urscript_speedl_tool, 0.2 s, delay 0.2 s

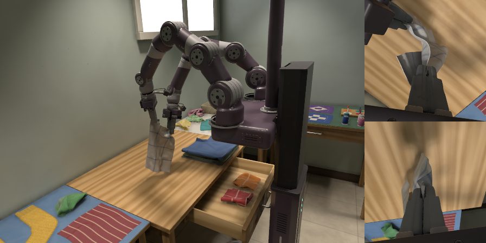R -95 471 1229, -15 95 -26, 86 -1 -51, 5. L -168 377 1162, 9 98 15, -10 16 -98, 2. Base. Camera 1485, -2 32 95, 100 7 0

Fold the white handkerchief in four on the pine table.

speedl(in_tool([0.013, -0.003, -0.031, -0.01, 0.26, 0.02]), a=5) # right
rq_move(255) # right
speedl(in_tool([-0.006, 0.015, 0.015, 0.09, 0.09, -0.56]), a=5) # left
rq_move(245) # left
set_base([0.000, 0.000, 0.00])
